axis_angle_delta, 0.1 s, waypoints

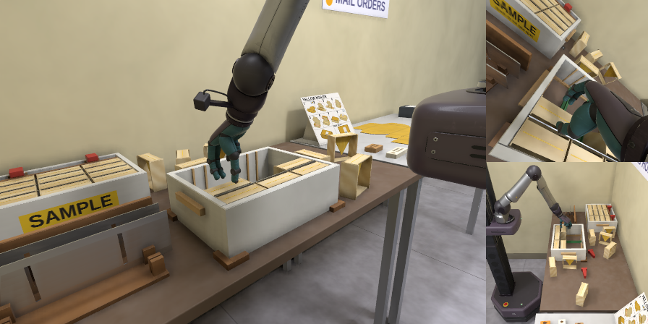R 514 157 921, -12 1 -99, 99 -1 -12, 45, tips 15 16 124, 23 76 125, 6 77 125, -10 42 59, -22 41 53. Base. Camera 19 496 1145, 75 -59 -31, -63 -78 -5

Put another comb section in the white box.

position: 0.4 -2.9 1.5; rotation: 0.78 -0.19 -0.59 0.5; gripper: 4.7; thumb: 0.0 -0.1 0.0; index: 0.0 0.2 0.0; middle: 0.0 0.1 0.0; ring: 0.0 -0.1 0.5; little: 0.1 -0.1 0.4
base: 0.0 0.0 0.0
